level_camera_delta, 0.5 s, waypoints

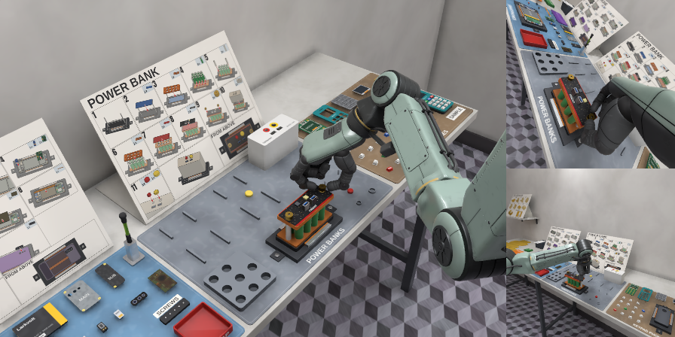R 122 759 848, 0 100 0, -99 0 12, 8, tips 22 37 128, 24 76 130, 8 52 89, -13 48 80. Base. Camera 1665, -2 64 77, 100 3 0

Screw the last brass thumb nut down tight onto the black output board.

R499500501499449501497t500499500i501492500m500500500r500500499 B500500500
